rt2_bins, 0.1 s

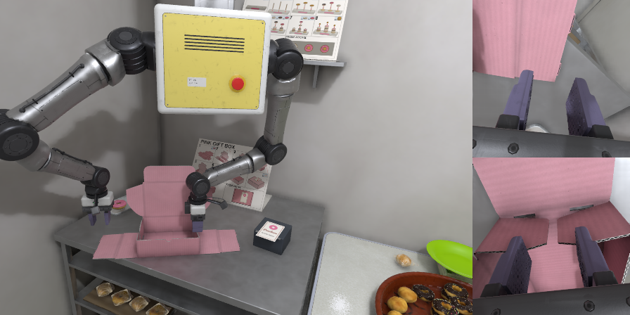R 86 31 82, 2 0 -100, -100 1 -2, 49. L 93 380 115, 0 -1 -100, 1 100 -1, 38. Base. Camera -911 87 722, 92 -18 -34, -17 -98 5

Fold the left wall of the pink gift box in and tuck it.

0 128 128 128 128 128 128 118 128 136 122 128 129 128 201 128 128 128
